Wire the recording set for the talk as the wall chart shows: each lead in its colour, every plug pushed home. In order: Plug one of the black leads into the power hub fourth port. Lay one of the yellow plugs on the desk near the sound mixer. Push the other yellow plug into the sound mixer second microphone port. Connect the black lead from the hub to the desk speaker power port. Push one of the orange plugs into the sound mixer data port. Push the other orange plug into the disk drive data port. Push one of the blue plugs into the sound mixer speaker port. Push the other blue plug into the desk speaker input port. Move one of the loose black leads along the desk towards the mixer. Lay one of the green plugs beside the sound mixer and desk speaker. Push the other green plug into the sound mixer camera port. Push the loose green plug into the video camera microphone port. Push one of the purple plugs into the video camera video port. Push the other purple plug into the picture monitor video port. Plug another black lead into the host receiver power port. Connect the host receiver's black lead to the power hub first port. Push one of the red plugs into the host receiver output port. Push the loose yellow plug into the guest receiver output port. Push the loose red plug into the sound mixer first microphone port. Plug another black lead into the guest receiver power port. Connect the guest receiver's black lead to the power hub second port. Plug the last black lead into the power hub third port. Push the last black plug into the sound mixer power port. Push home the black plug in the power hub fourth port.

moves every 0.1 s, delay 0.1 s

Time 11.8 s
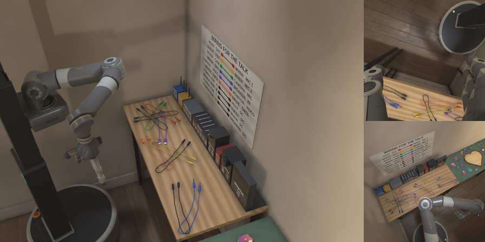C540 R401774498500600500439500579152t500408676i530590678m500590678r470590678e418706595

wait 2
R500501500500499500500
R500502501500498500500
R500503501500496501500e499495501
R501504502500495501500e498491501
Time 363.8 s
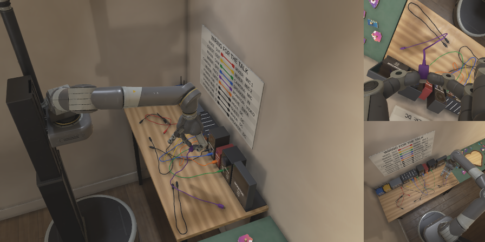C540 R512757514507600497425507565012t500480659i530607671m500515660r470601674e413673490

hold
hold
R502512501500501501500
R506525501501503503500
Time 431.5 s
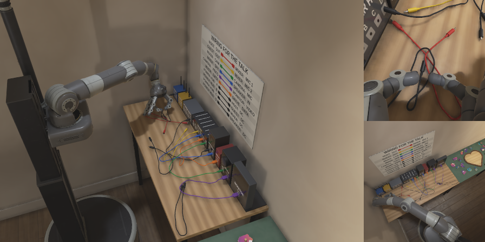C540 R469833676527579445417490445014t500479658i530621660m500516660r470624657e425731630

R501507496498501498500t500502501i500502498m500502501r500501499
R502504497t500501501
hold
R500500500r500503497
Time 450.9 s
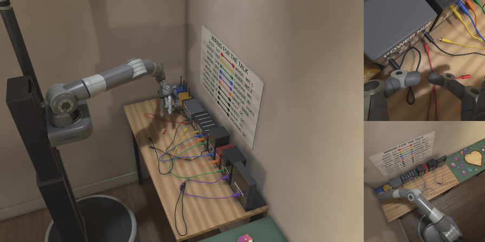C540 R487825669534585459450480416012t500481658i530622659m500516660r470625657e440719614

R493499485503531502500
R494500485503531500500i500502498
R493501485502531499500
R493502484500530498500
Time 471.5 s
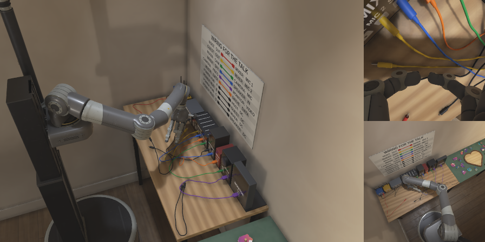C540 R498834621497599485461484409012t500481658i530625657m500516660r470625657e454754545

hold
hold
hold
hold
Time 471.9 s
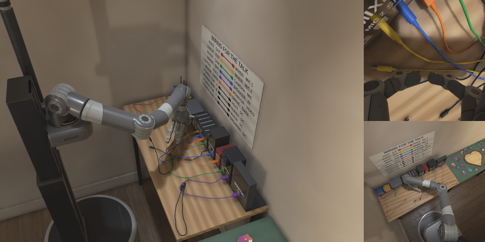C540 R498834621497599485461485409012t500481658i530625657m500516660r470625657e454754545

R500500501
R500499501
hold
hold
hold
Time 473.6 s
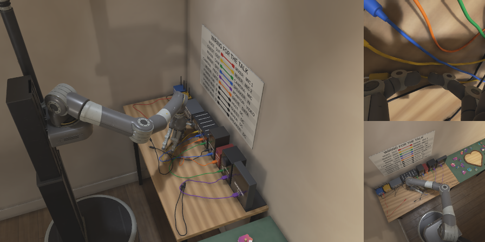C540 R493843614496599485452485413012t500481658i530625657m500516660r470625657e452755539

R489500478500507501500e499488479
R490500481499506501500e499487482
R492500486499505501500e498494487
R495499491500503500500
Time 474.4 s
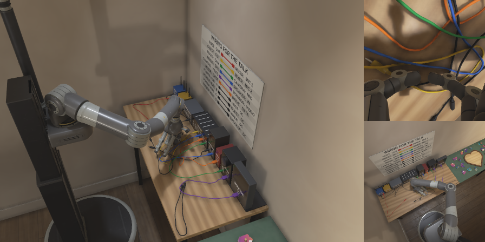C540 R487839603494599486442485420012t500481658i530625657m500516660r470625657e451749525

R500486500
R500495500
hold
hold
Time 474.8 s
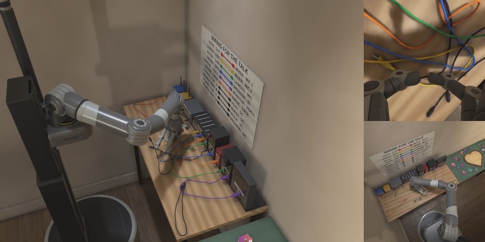C540 R487834603494599486442485420012t500481658i530625657m500516660r470625657e452745525

R500508507
R500515514
R500517511e500513511
R501515503
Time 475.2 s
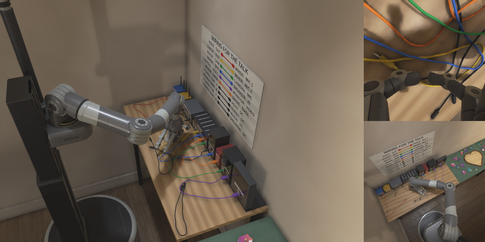C540 R487838607494599486442485420012t500481658i530625657m500516660r470625657e452746528

R500511499
R500507500
R498504505
R496501510500501500500
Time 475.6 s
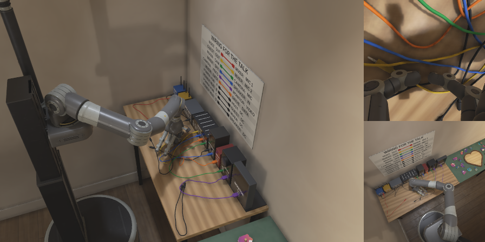C540 R487843608494599486442485420012t500481658i530625657m500516660r470625657e452750530

R496500515500502500500e502503511
R495500518500502500500
R494501519500502500500
R496500517500502500500
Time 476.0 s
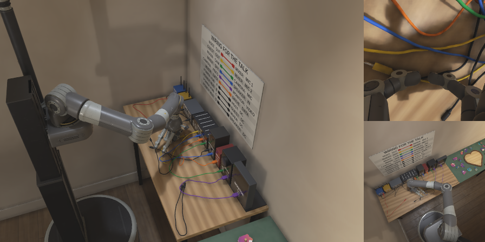C540 R485843614493599486440485422012t500481658i530625657m500516660r470625657e453751534

R497500513500502500500
R498499508
R498494504
R498488501e501494497
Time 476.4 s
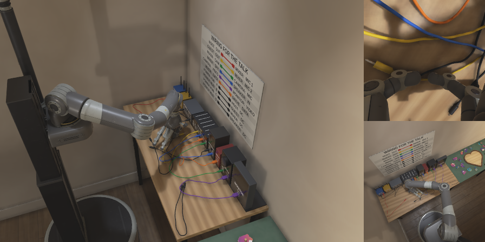C540 R484842619493599486438485423012t500481658i530625657m500516660r470625657e454749539

R495481498e501491493
R491478496e501487490
R493485497
hold
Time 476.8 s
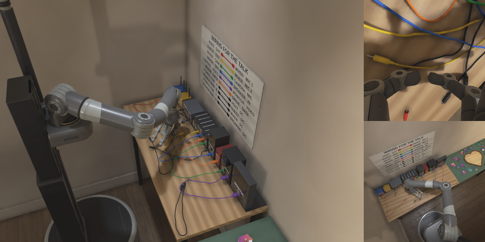C540 R481834618494599486438485423012t500481658i530625657m500516660r470625657e455745537

hold
hold
R501499501505497499500
R503498503510492496500
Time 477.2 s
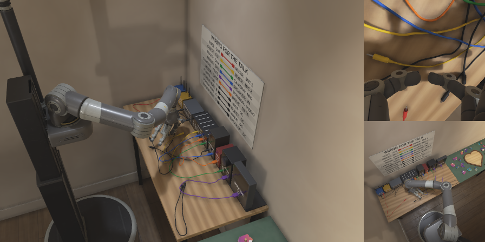C540 R481834619494599489439488421012t500481658i530625657m500516660r470625657e454745534

R505497505511486492500e488519476
R507497509510481489500t500498500m500502500e487522479
R508497512506478485500e494506487
R507498513501478482500e501492495
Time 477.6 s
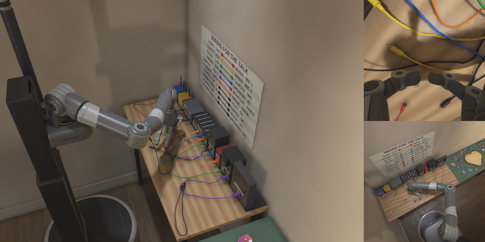C540 R484833622508600502458505409013t500481658i530625657m500517660r470625657e450752527

R506498512496479479500
R505499512492482477500
R504500510490484476500e506496516
R504501509490485475500e505500518
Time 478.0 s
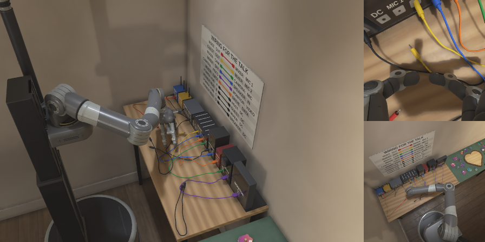C540 R488832627542591501493504400016t500479658i530625657m500518660r470625657e453748531

R502502507491487476500e504502518
R501503506491489477500e504503518
R501504505493491481500e502506517
R501504504495494487500
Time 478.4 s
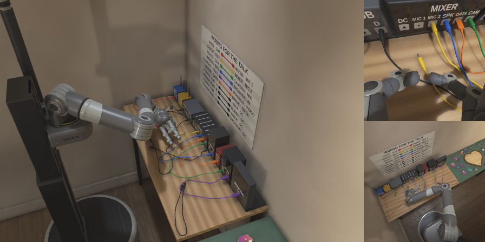C540 R489833630567574500509492401016t500479658i530625657m500518660r470625657e454749536

R500502502497497493500
R500501500
hold
hold
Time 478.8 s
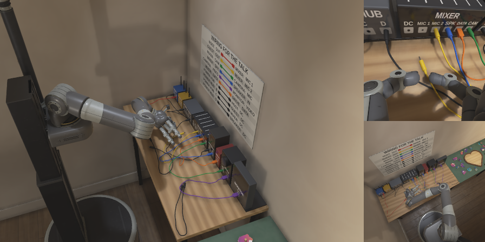C540 R490833631573568500512487402016t500479658i530625657m500518660r470625657e454750540

hold
hold
hold
R500500499
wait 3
R509506500500498500500
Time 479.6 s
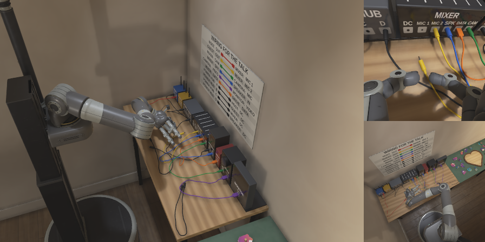C540 R490833630573568500512487402016t500479658i530625657m500518660r470625657e454750540

R516512499500496500500
R515516499500496500500
R511516499500496500500
R506513500
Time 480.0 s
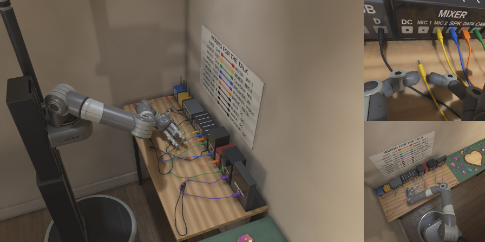C540 R496839630574568504517487402016t500479658i530625657m500518660r470625657e454749539

R502511500
R500507500e498506500
R500504499
R500503499
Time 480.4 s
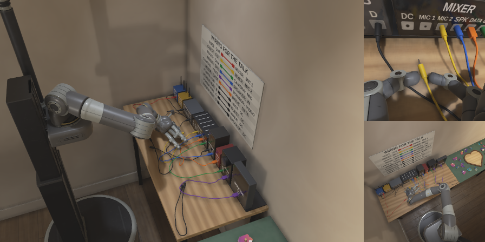C540 R497842630574568505518487403016t500480658i530625657m500518660r470625657e454750540

hold
Rt500505501m500495500
hold
Rt500506500m500495500
Rt500500499m500495499
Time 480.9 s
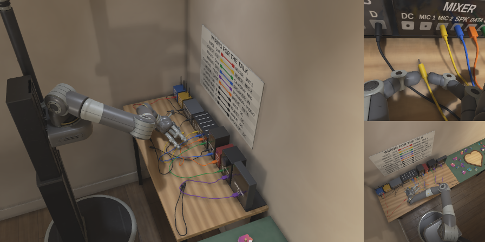C540 R497843631573568505519487403011t500481659i530625657m500515660r470625657e454750539

Rm500495500
Rm500495500
Rt500507497i500498502m500491495r500497503
Rt500514494i500495505m500482488r500493506
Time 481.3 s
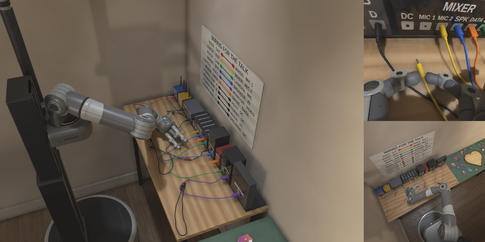C540 R497843631573568505518488403006t500481658i530625657m500510661r470625657e454751539

Rt500519490i500491507m500475481r500493506
Rt500519489i500491507r500492506
Ri500492506m500475482r500492506
Rt500520488i500492505m500475482r500492506
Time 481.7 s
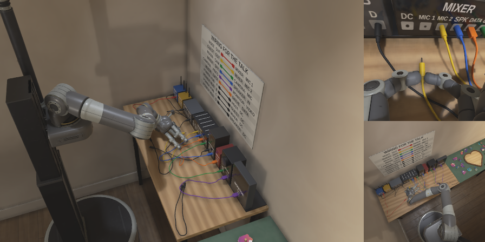C540 R497842630574568505518487403004t500482659i530616664m500509660r470621660e454751540

Ri500492505r500492506
Ri500492505
Ri500492505m500475482r500492506
R499495502499500500500t500521486i500492505
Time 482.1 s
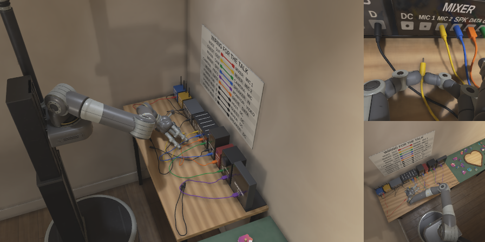C540 R497842630574568504518486403004t500482660i530607670m500509659r470619662e454751540

R497484506497500499500i500493504
R495475514494499498500m500474482r500492505
R492471522490499498500r500492505e506493529
R489471533487499498500r500492505e505496544
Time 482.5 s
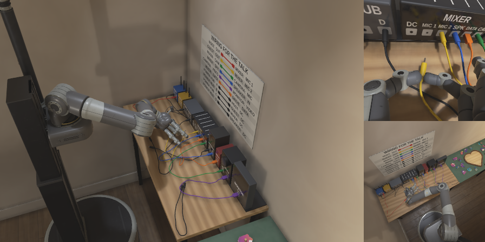C540 R495836633574567501519481404003t500483661i530599675m500509659r470611668e455748544

R486474541486498497500i500499500m500475483r500492505e502498556
R484480547487498497500t500518489i500499500m500479487r500492505e498499560
R483486550490497498500i500498500r500493503e494500560
R485492551494497498500i500498501r500496502e490503555
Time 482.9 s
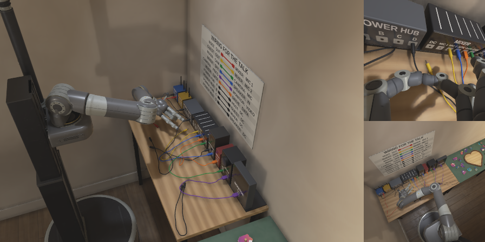C540 R489824653577563490521461410000t500487658i530597676m500504657r470600674e455747572

R486497551497497499500i500498501m500478486r500498501e488503548
R488503546501497500500t500518488r500497501e488504538
R494504526t500517488m500479486r500498501
R499501506502499500500t500514490i500494502m500483489r500494502
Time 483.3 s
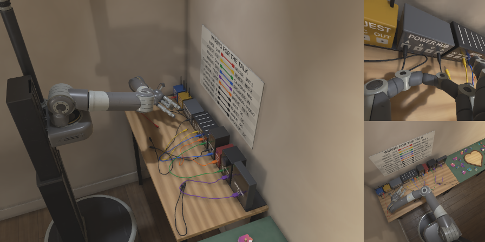C540 R483824672578562491524457413000t500487659i530595676m500504657r470596676e451748587

Rt500510492i500491504m500488492r500491504
Rt500506494i500491503m500494496
Rt500502497i500491503m500500499r500491503
R500499500t500499498i500497501m500503502r500497501
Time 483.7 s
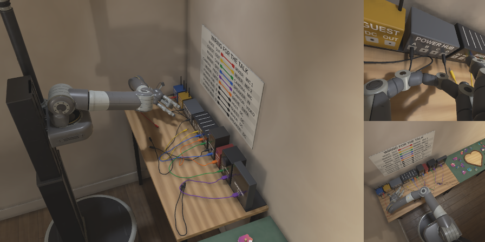C540 R483824674578562492524459412000t500487659i530587679m500504657r470588679e451748588

R497492494500502501500t500498499i500508497m500506503r500508497
R495484487501505502500t500494499i500522490m500511503r500525488
R498484475503512505500t500492500i500531484m500513502r500535480
R502490462504519508500t500494500e507496479
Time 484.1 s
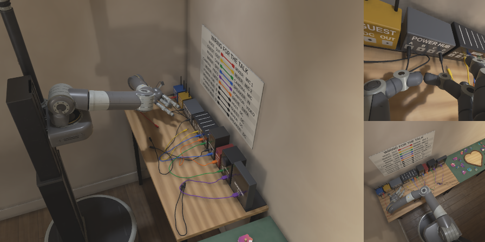C540 R482821671577563490522460411003t500484657i530592677m500510659r470594677e452746586

R507499451505524510500i500516489m500504501r500516489e508498471
R511508445507527511500t500500501i500512490r500508493e508499466
R514514444508527510500t500501501m500499500e506502462
R516518445508526509500r500503497e503507459
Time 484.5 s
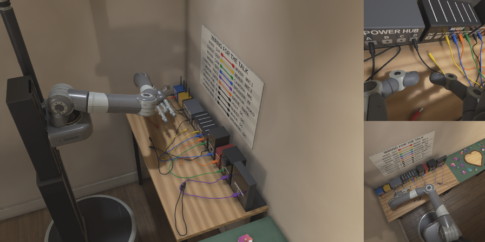C540 R485821647558576472492471405017t500479658i530621660m500519660r470622660e456746569

R517521450508524508500t500501500m500499500r500503497e500511460
R516523457507520507500t500501500m500499500e498512465
R513523469505513505500m500499500e496513474
R511520480503507502500t500501500m500499500e496512484
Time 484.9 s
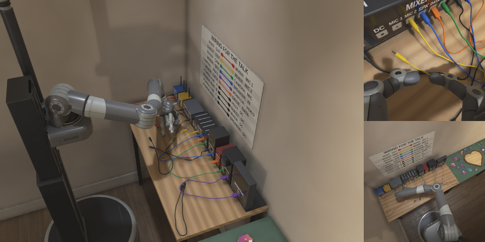C540 R492830627539586465464480409015t500480658i530624657m500518660r470621661e455751553

R506518490t500501500m500499500r500503497e496512493
R502516497500501500500t500501500m500499500e496511500
R500515500e497509502
R500512500r500503497e498507502
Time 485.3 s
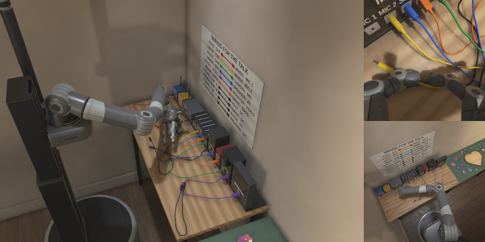C540 R494838623536587465460481410014t500480658i530624657m500517660r470619662e454755552

R499509500e498506501
R499506500r500503497
R497504496r500507494
R495501490r500507494
